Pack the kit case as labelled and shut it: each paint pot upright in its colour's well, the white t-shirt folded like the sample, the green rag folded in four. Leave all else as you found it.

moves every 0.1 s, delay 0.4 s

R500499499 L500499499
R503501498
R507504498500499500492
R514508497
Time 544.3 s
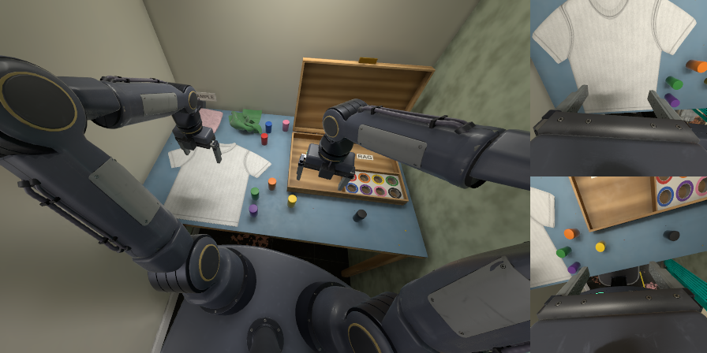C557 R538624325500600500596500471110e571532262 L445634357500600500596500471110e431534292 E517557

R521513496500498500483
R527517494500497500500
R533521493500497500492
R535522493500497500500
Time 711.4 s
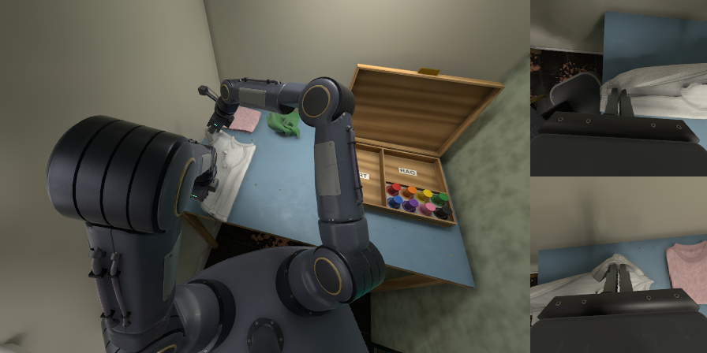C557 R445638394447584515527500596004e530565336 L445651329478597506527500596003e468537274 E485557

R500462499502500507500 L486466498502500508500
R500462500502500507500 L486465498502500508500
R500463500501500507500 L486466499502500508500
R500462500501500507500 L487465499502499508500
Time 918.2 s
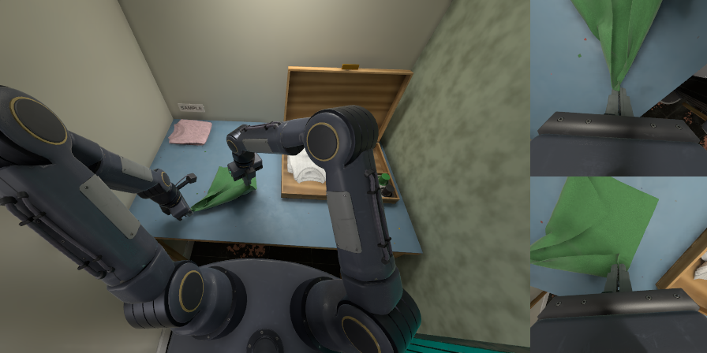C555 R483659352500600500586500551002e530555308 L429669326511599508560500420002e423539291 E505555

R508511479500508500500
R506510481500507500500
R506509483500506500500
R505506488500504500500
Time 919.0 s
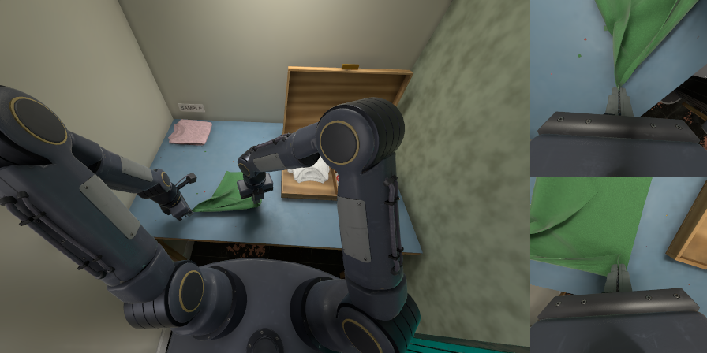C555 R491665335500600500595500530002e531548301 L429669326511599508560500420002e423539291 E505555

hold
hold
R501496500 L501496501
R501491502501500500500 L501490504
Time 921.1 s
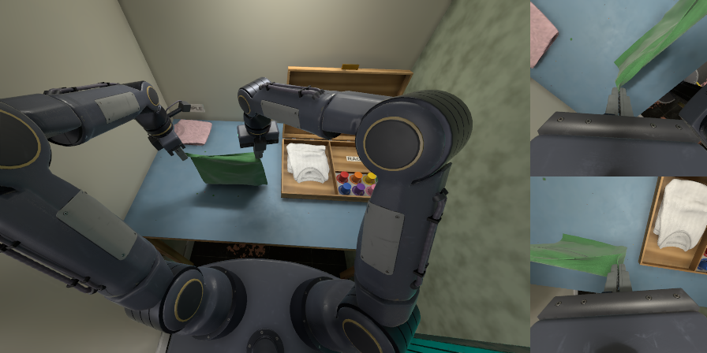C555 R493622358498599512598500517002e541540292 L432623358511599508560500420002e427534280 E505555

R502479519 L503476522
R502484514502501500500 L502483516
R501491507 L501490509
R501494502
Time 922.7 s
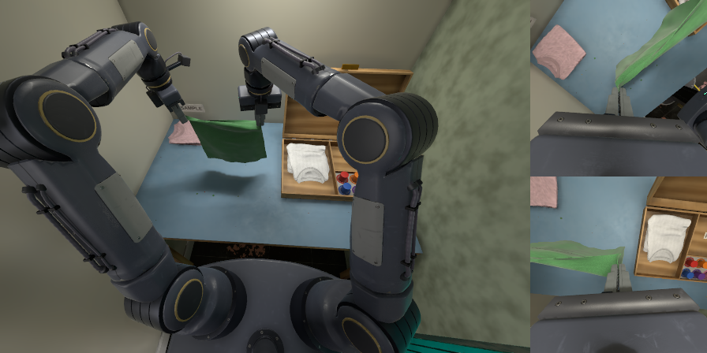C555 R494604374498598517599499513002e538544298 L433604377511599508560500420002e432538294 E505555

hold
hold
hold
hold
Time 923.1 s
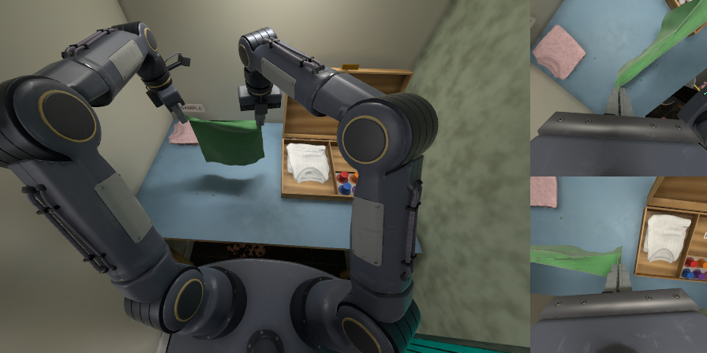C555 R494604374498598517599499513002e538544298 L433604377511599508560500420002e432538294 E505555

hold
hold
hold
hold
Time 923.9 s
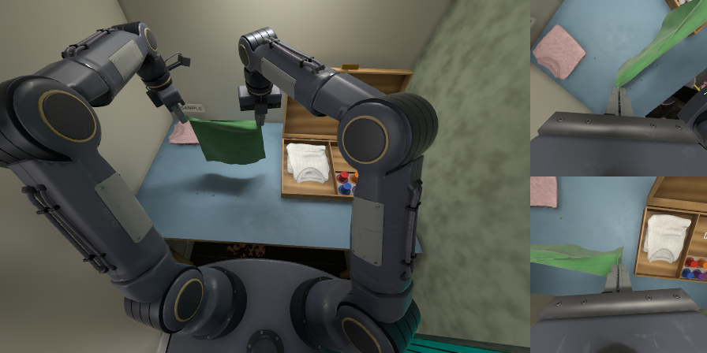C555 R494604374498598517599499513002e538544298 L433604377511599508560500420002e432538294 E505555

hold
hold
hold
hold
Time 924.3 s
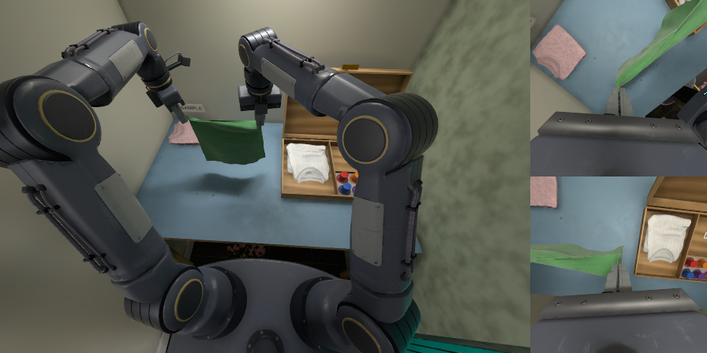C555 R494604374498598517599499513002e538544298 L433604377511599508560500420002e432538294 E505555

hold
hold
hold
R501503500500501501500 L501501500501502500500
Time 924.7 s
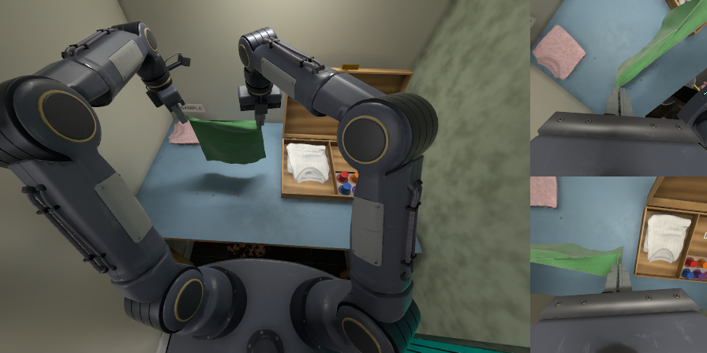C555 R494604374498598517599499513002e538544298 L433604377511599508560500420002e432538294 E505555

R501507502501502501500 L501504502501504500500
R502513505501502500500 L501508504500506500500
R502518508501503500500 L501512506500508501500
R502524510501504500500 L501515507500511501500
R501527509502504500500 L501517506500513500500
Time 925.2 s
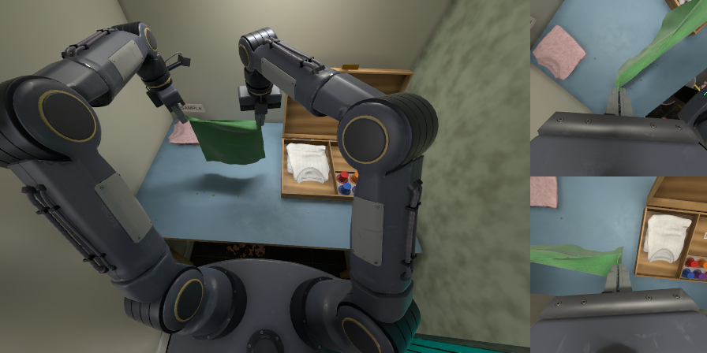C555 R494605374498598517599500512002e538544298 L433605378512599509559500420002e431538294 E505555

R501529502503504500500 L501520500500515500500
R501527493504504501500 L500522491500516500500
R500521483504504501500 L500519481501515500500
R500517477503503500500 L499517474501513500500
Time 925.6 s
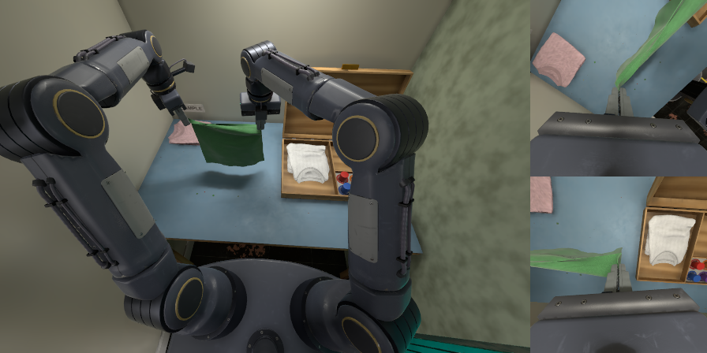C555 R495613378499598519600500508002e537546300 L434610380512599507549500413002e431540298 E505555

R499516474502502500500 L499516472500512500500
R500517475502502500500 L499517473500511500500
R500517476501502500500 L499519474500509500500
R500518476500502500500 L500520474500507500500
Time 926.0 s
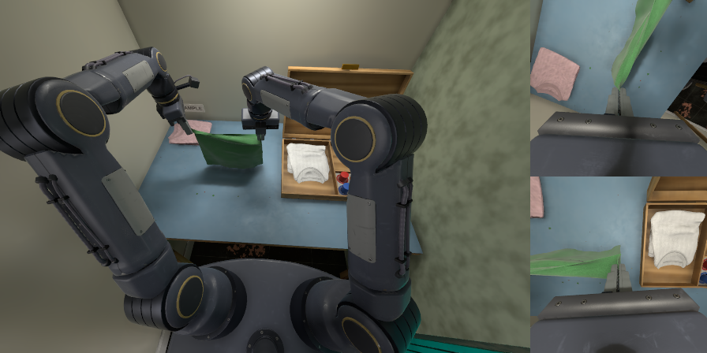C555 R495625375499597524600500502002e537544297 L433620376513599504527500404002e428540297 E505555

R499518477500502500500 L500520475500506501500
R500518477500502500500 L499520475499505501500
R500518477 L499520476500505500500
R500519477500502500500 L500520476500506500500
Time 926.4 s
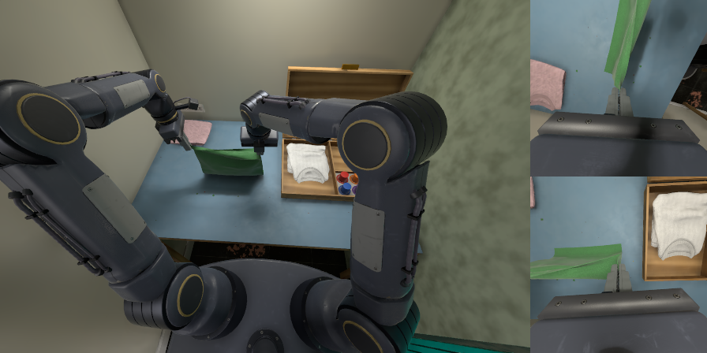C555 R494633364500597526600500499002e536541293 L433628365514599502512501401002e426538291 E505555

R499519477 L500521475500506500500
R499518478500501500500 L499520476500505500500e500498496
R500518477500501500500 L499520475
R500517478 L500518475500502500500
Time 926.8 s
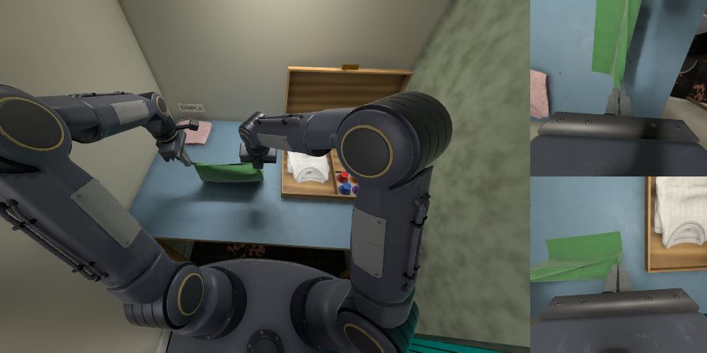C555 R494640356501597526600500497002e535540290 L432636356514599501505500400002e425537288 E505555

R500517477 L499519474500502500500
R499516478 L499518475
R500516480 L499517476500501500500
R500513483 L500514480
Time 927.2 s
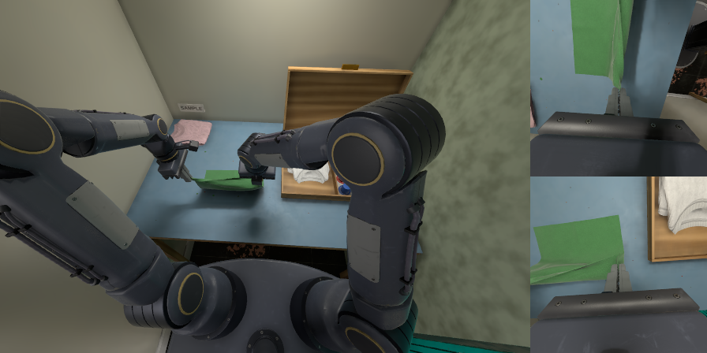C555 R493650346502597526600500495002e530539287 L432647345514599500498500400002e424537285 E505555

R500509487 L500510485500501501500
R501505492 L500505491
R501502496 L501502496
L501500498
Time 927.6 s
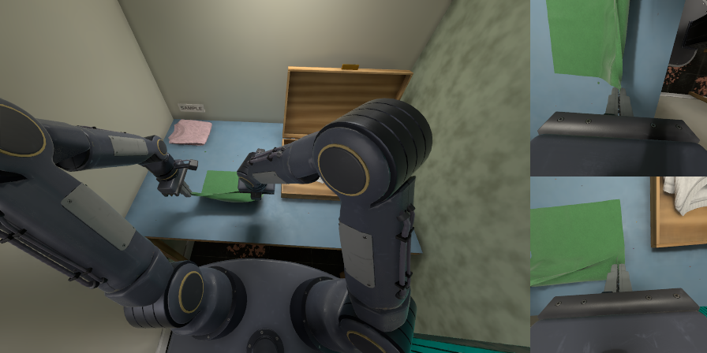C555 R493657337502597526600500495002e525540285 L431655335514599500496501400002e422536284 E505555

hold
hold
hold
R501498501 L501498501499500500500
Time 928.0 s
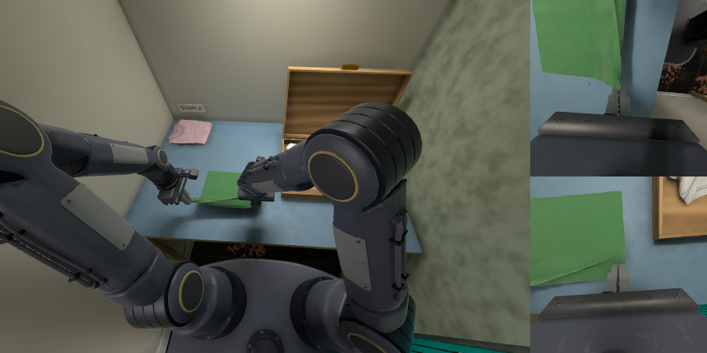C555 R493659335501597526600500495002e524540284 L431657332513599500495501400002e422536284 E505555

R501497503499500500500 L501497504
R501496506498500500500 L501495510497501500500
R501494509498500501500 L502494514496501500500
R502493513497500501500 L502494518495501500500
R502493516496500500500 L502494520494501500500
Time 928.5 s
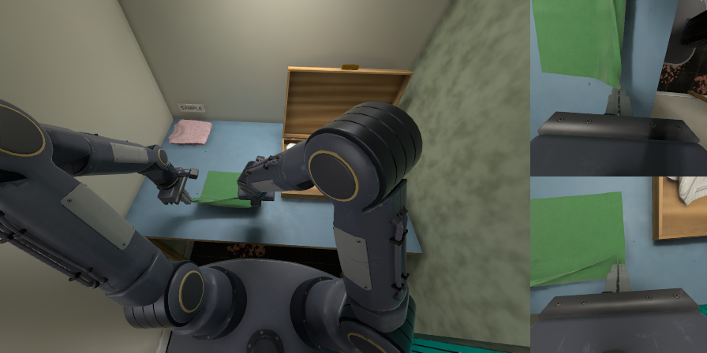C555 R493658335502597525600500495002e525540285 L431657332514599499495499400002e422537285 E505555

R501495518496500500500 L502495522492501501500
R502497518497501500500 L502497522491501501500
R502499517497501501500 L502499521491501500500
R501500517497500501500 L502500521491501500500
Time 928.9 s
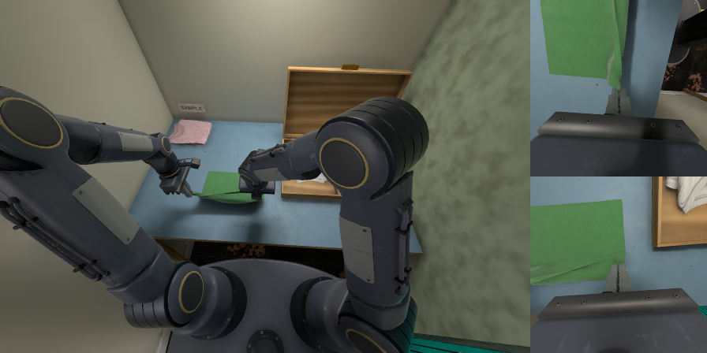C555 R493656341501598521600500495002e529541290 L431654340514599491493492401002e424539292 E505555

R502503518496500500500 L502502521491502501500
R502505518496500500500 L502505521491502501500
R502507518497500501500 L502508520491501501500
R502509516497500501500 L501509518491501501500
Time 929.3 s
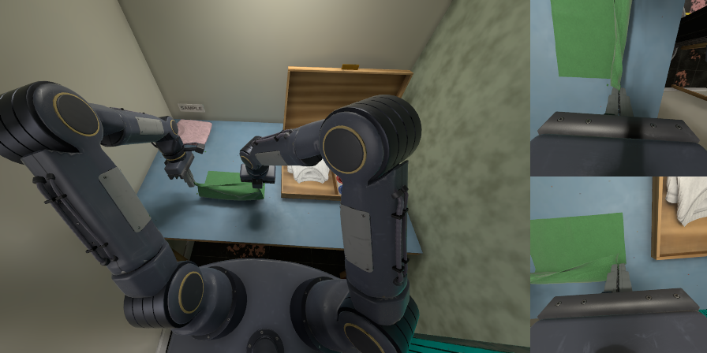C555 R493655348501599516600500494002e531544294 L432654349513597479492480402002e425544301 E505555

R502510516496500500500 L501510518491501500500
R501510516496500500500 L501511518491501500500
R501511516497500500500 L501513517491502501500
R502513515497500500500 L502514516491502501500
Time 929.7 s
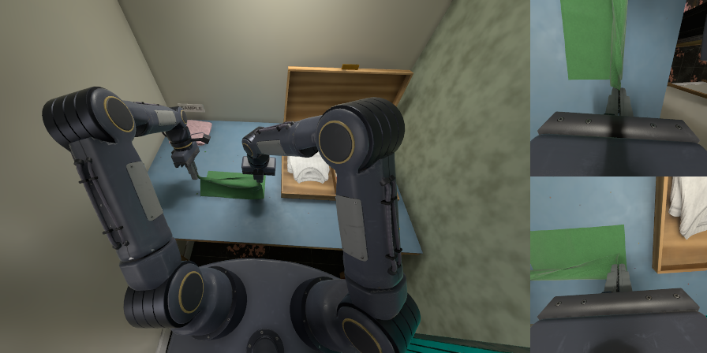C555 R494658356500599511600500495002e532549302 L432657358511593465490466406002e428553314 E505555

R502515513496500501500 L502516515490501501500
R502515512496500501500 L502516513491501501500
R501514510 L502517510494501500500
R500513507 L501515507
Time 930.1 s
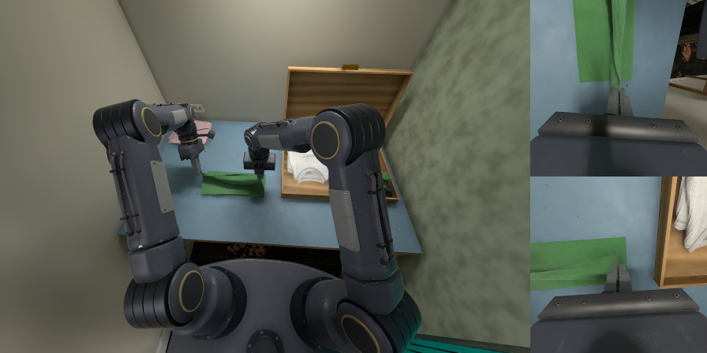C555 R494664364500600504600500495002e531558311 L433663366509586451488452413002e432571328 E505555

R501510503 L501511503499500500500
R502506501 L501506501
R501502500 L501503500
hold
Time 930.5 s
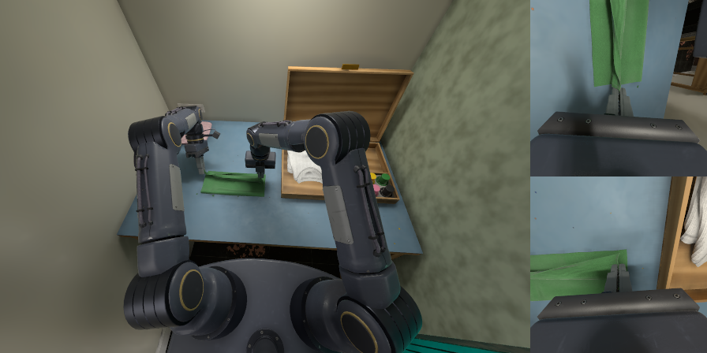C555 R494670368500600500600500495002e531564315 L433669371509581443487444418002e434583335 E505555

hold
hold
R501497498 L500496498
R501494496 L500494496
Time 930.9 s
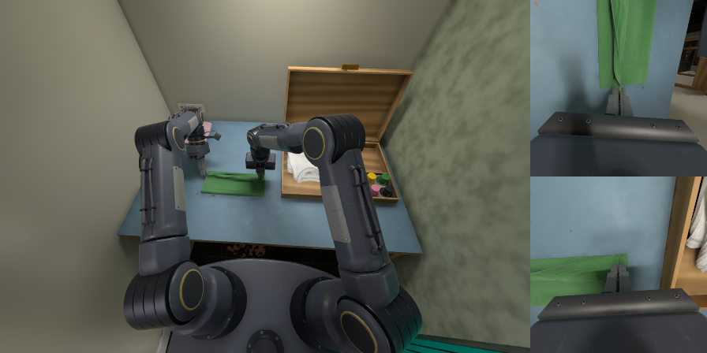C555 R494672369500600500600500495002e531566317 L433672372508581442487443419002e434588336 E505555

R500489493 L501489493
R500485491 L501485490
R500482488 L501481488
R500479487499501500500 L501479487e502479492
R500479486 L500478486
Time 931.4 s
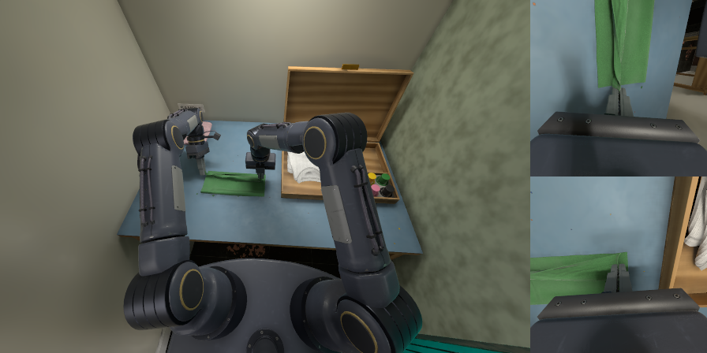C555 R494670368500600501600500495002e531564315 L433670371509581442488443419002e434585335 E505555

R500480485 L500479484
R500481483 L500481482
R500483481 L500483481
R500485480e507487488 L500484480
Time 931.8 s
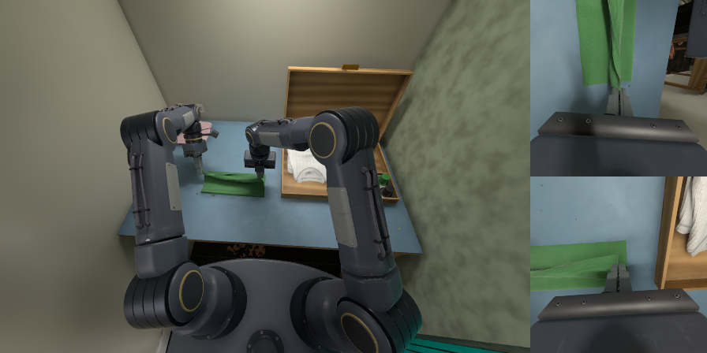C555 R494663363500600500600500494002e532560312 L433663366508581442488443419002e434578333 E505555

R499486479e506488488 L500486479
R500488478e504488488 L500488478
R500492477e503488488 L499491477
R500499477e501492491 L499499477
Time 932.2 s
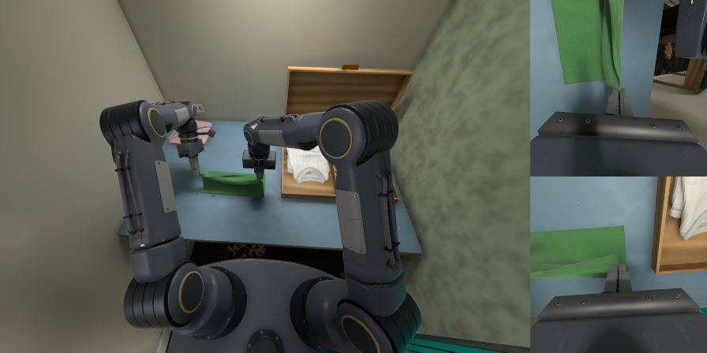C555 R494655355500600500600500494002e535551305 L433655358509581442488444418002e432565325 E505555

R499507479e499496494 L499507479
R500515486 L500515486
R500520493 L500520493
R501522502 L501522502
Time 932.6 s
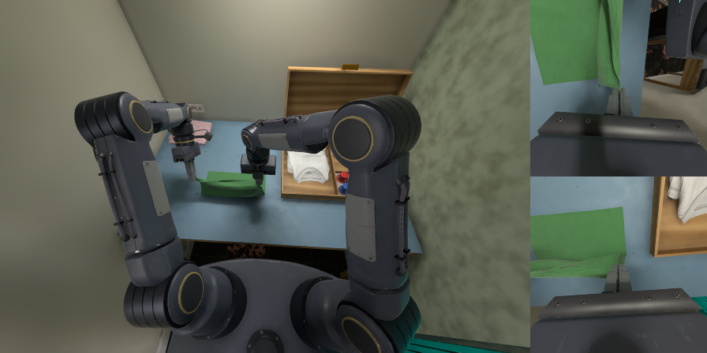C555 R493652346500600500600500494002e536546300 L432652349508581442487444418002e431558319 E505555

R502520509 L501519509
R502516515 L502515515
R502512519 L502512519
R502509521 L502509521
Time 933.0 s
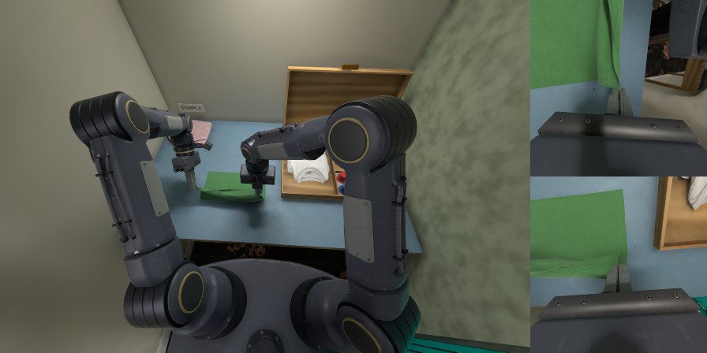C555 R493658343500600500600500494002e535547300 L432659345508581442488443419002e430558320 E505555

R502508522 L502508521
R502507522 L502507522
R502506522 L502506523
R502506523501500500500 L502506522
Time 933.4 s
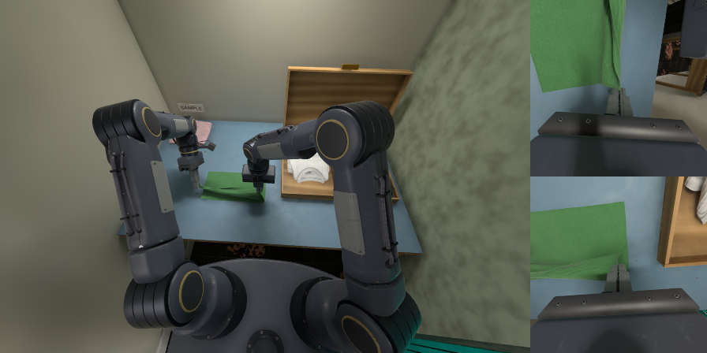C555 R493665350500600499600500494002e533553306 L432665352509581442488443419002e431566326 E505555

R502507522 L502507521
R502507519 L502507519
R502506517 L502506517
R501504511 L501503511
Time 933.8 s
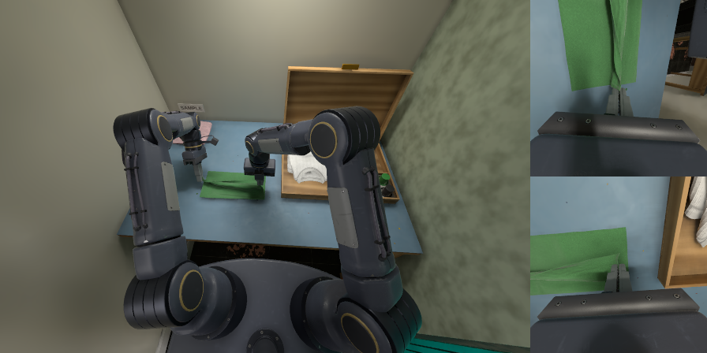C555 R494669361500600500600500494002e532561313 L433669364508581442487443419002e433578332 E505555

R501502506 L501501506
R501500502 L501500502
hold
hold
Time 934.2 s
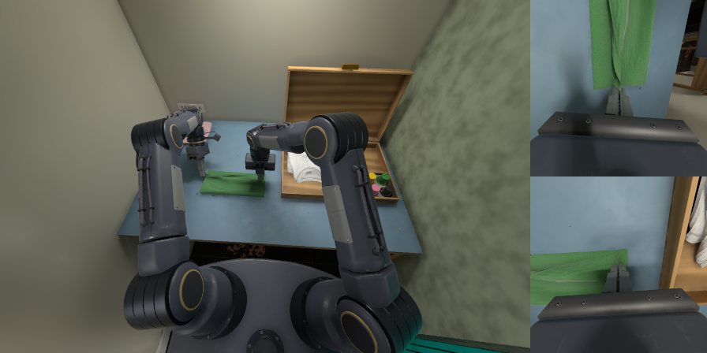C555 R494672368500600500600500494002e531565316 L433672371508581442487443419002e434585335 E505555

R500499499500500500528 L501499499500500500519
hold
hold
hold
hold
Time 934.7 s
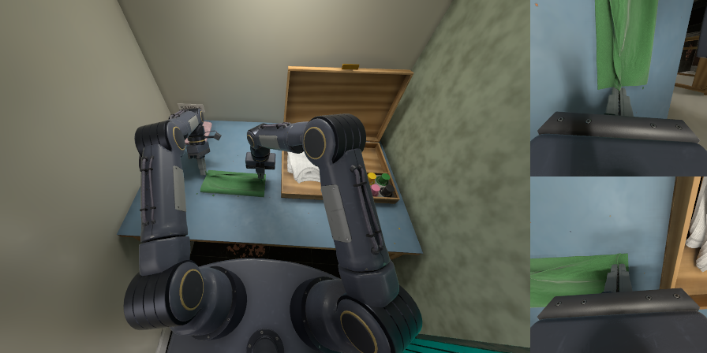C555 R494672369500600500600500494002e531567317 L433672372509581442487443419002e434588336 E505555

hold
hold
hold
hold
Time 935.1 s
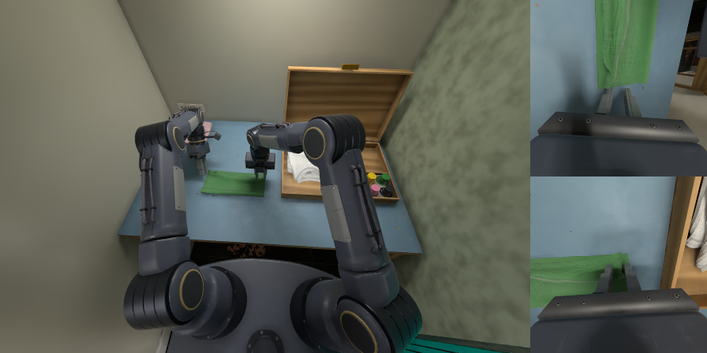C555 R494672369500600500600500494030e531567317 L433672372509581442487443419021e434588336 E505555

hold
R501499499500500500492 L500499499500500501492
R501497499 L496498499
R501493499 L491497499501500500500
R501486499 L486494499501498500503
R501481499 L485490498502494501511
R501477499 L490488498504490503500
R503475498500500500510 L496488498505487504505
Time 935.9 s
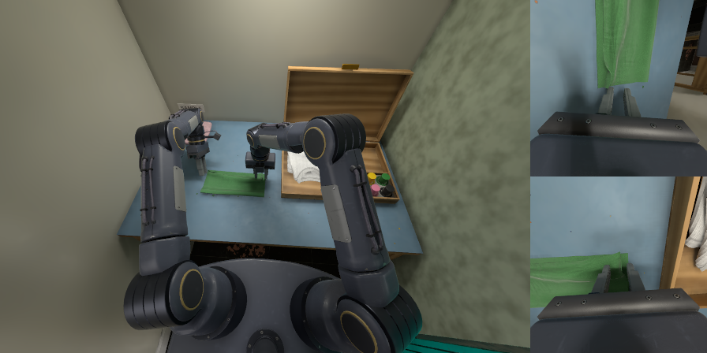C555 R494671369500600500600500494030e531567317 L432672372508581442488443419013e434588336 E505555

R506474497 L499487498506485505500
R509475495500500500510 L499486498506484504500
R512476493 L500485498506484504500e499477489
R514477493500500500494 L500486498506484504504
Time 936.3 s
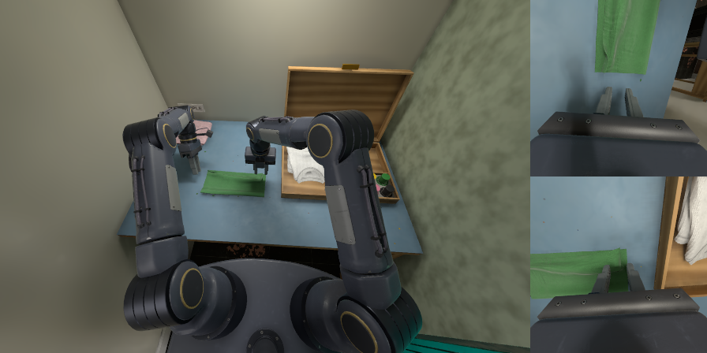C555 R495662369500600500600500494022e533561314 L427667372513584448501447415026e430582333 E505555

R515478493 L501487498506484505500
R515479492500500500503 L502489497506485505500
R516479492 L503492496505485505500
R517479492 L504494496504484505500
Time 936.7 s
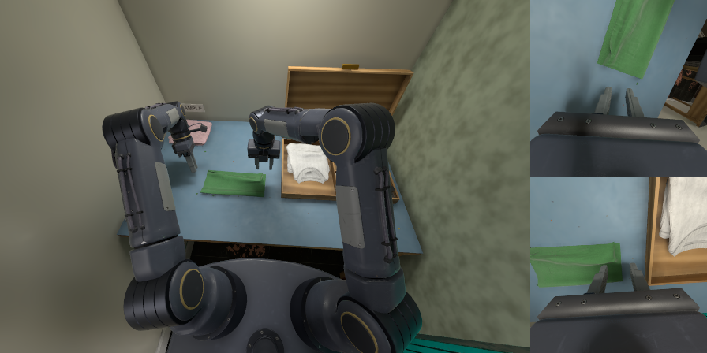C555 R499653367500600500600500494033e536556310 L426663371518589458522455414030e429574329 E505555

R519483492 L504496497503484505500
R522487491 L504496497503484505503
R525492491 L505497496503485505500
R526494490500500500503 L505498495503484506500
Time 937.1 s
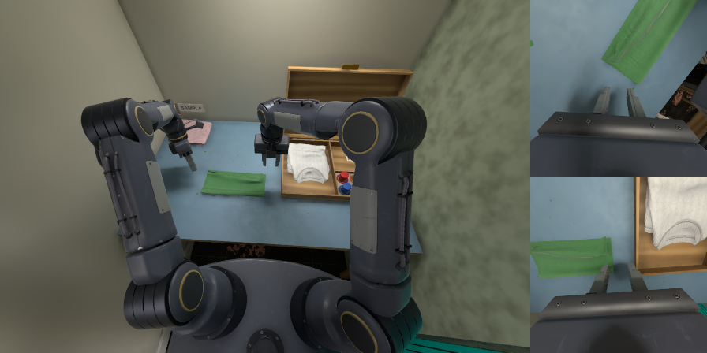C555 R505644364500600500600500495035e542550306 L427659371520593469544464418030e429564323 E505555

R525495490 L506498496503484506500
R525495490 L506498496503484506500
R525495490 L506498496503484505500
R526495491 L505498495503485505500
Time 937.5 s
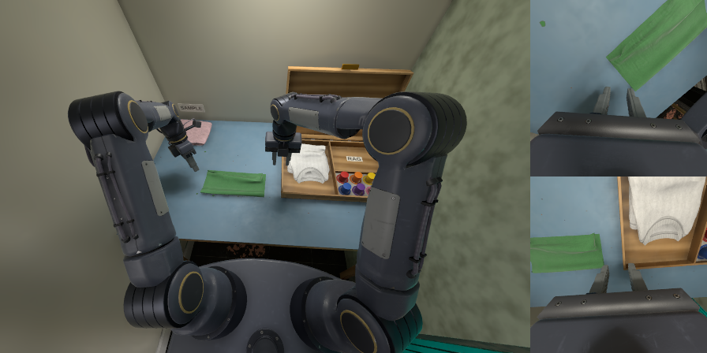C555 R514639361500600500600500494035e548545300 L429658369519596478565471430030e430558319 E505555

R525495491 L505499495503485506500
R525495490 L505499495503484506500
R525495490 L506498495503484506500
R525495490 L505498495503484505500
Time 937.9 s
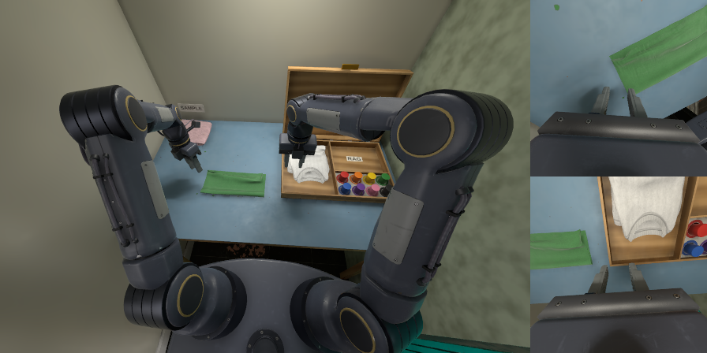C555 R525637357500600500600500494038e555542296 L431657368515598486582480446033e434553315 E505555

R525495490 L505498495503484505500
R524495490 L505498495503484505500
R522496492 L504498496503487505500e518495497
R519496493500500500503 L503499497502489505503e516496498
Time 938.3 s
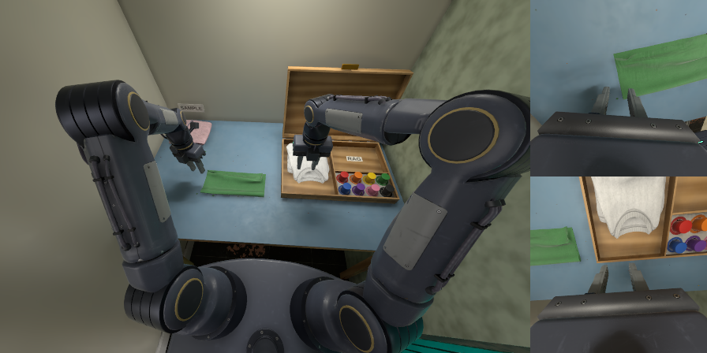C555 R537635353500600500600500494038e563538289 L433657366508600494595491469033e439547311 E505555

R514497495 L503499497501492503500
R508498496 L502499497501494502500
hold
R501499499
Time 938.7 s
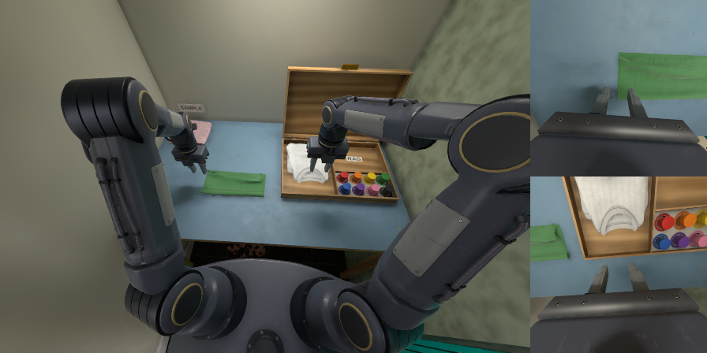C555 R545634350500600500600500494038e566537285 L434657365502600499599498487033e444545309 E505555

R501499499
hold
hold
hold
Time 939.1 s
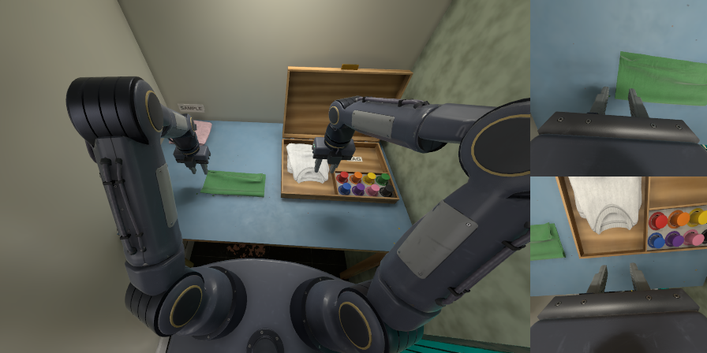C555 R548633349500600500600500494041e568536283 L435657364500600500600500495036e447544308 E505555

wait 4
R499500499
hold
hold
hold
L500502499500499500500
L500506499500498499500
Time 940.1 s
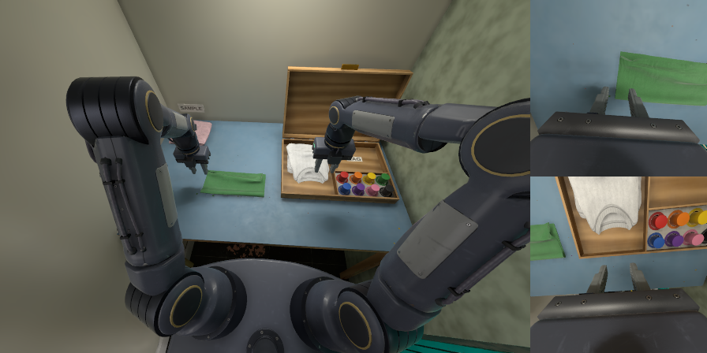C555 R548633349500600500600500494041e568536283 L435657364500600500600500495036e447544308 E505555

L501511499500497499500
L501516499500495499500
L502521498500494498500
L501523498500493497500
L501522498500493497500
